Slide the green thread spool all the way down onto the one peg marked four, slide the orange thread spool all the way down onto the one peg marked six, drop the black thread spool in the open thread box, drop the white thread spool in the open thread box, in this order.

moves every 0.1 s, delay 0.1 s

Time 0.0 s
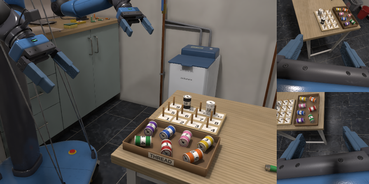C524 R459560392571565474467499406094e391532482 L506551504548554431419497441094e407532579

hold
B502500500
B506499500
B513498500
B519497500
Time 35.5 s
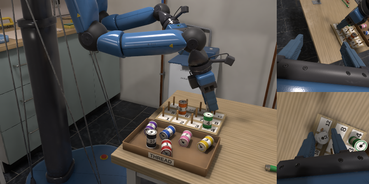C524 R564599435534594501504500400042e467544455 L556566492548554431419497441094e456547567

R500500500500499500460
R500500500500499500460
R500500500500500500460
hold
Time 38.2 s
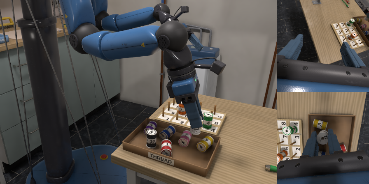C524 R541589389533594491470501405027e462544446 L556566492548554431419497441094e456547567

R492521484499504500500
R497518493
R499513498
R500508500500500500514
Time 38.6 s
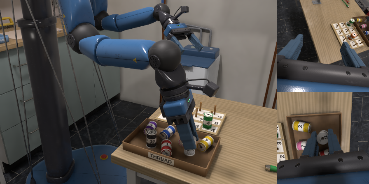C524 R537599380532594488464500407027e462544443 L556566492548554431419497441094e456547567

R500505501500500500511
R500502500
hold
hold
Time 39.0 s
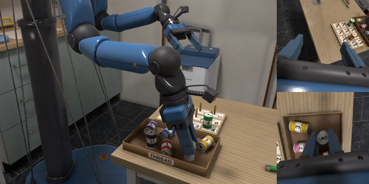C524 R537601380532594488464500407035e462544443 L556566492548554431419497441094e456547567

hold
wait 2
R500494500
R499487501
R496476503
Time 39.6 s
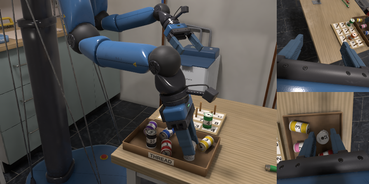C524 R537599380532594488464500407038e461544444 L556566492548554431419497441094e456547567

R493465506
R487457511
R481455517500500500540
R477460521500500500540
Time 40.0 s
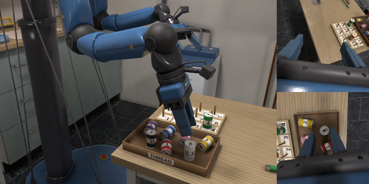C524 R533583384532594487464500407038e458545447 L556566492548554431419497441094e456547567

R475468522501500500540
R479480518501500501540
R486492513501500501534
R493498507
